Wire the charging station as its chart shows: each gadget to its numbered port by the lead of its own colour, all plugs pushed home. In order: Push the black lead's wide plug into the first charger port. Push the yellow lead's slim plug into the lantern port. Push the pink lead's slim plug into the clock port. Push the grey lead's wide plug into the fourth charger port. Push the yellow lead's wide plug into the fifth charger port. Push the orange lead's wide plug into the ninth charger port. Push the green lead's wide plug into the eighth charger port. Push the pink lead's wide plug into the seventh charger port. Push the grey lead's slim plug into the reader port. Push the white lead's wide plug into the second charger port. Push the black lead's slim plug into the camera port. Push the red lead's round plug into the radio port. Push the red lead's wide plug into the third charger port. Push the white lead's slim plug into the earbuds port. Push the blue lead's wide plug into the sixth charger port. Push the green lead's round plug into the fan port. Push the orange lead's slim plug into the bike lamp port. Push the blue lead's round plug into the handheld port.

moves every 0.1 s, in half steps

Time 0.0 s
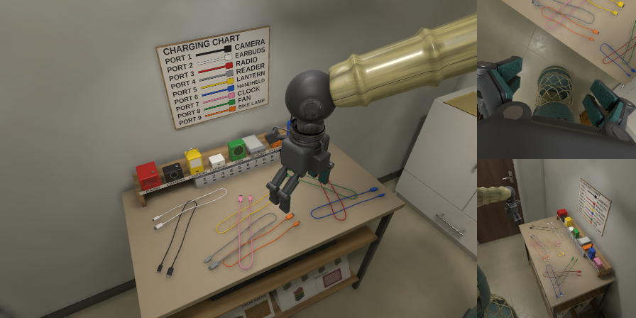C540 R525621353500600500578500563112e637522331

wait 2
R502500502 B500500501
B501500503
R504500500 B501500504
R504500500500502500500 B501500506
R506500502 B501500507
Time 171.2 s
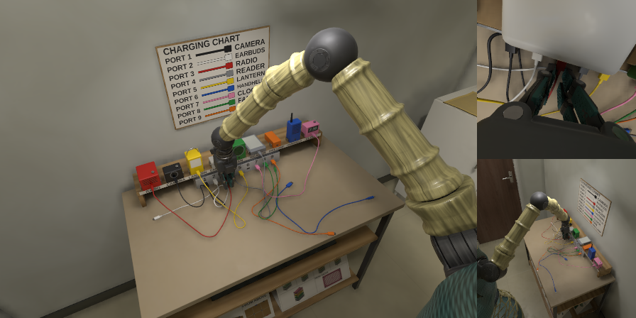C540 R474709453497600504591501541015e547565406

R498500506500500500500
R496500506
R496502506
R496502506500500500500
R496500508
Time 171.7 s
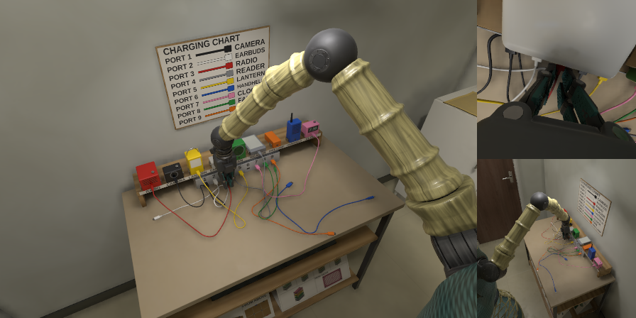C540 R474709454498600504591500541015e547566407

hold
R496500508500500500500
R496500506
R496500508
R496500508498500502500
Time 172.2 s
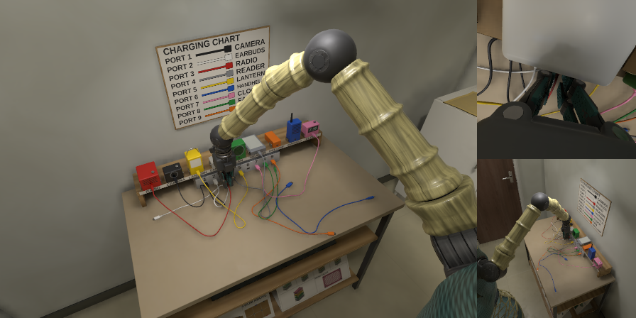C540 R474709455498600503591500541015e547566408

hold
R496500506500500500500
R496500506
R496500508500500500500
R500500500500500500500
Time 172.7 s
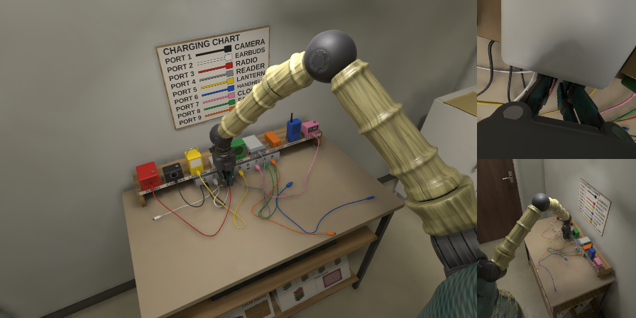C540 R474708455499600501591501541015e548567409

hold
hold
hold
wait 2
R498500502
R498500506
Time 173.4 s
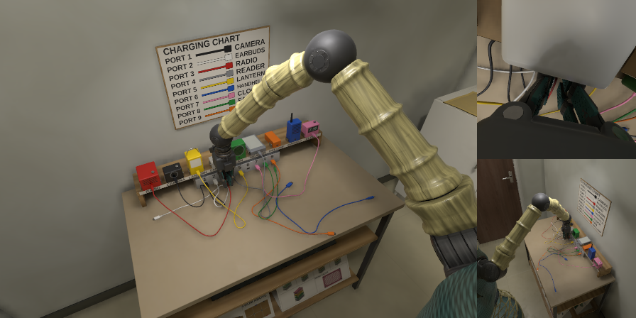C540 R474708455499600501591500541015e547567409

R496500508
R496500510
R494502512502500500500
R500502500502500500500
hold
